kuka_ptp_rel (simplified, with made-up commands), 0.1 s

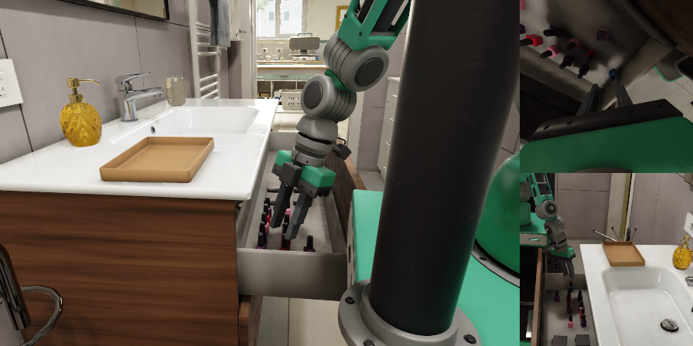R joints -37 8 36 109 -16 21 -101, 306 300 118, -9 26 -96, -58 -80 -16, 32. Torso joints 485. Camera -250 210 450, 91 23 -36, 24 -97 0

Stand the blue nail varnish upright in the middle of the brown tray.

PTP_REL {A1 -0.85, A2 0.29, A3 -0.01, A4 -0.46, A5 0.98, A6 0.75, A7 -3.09}
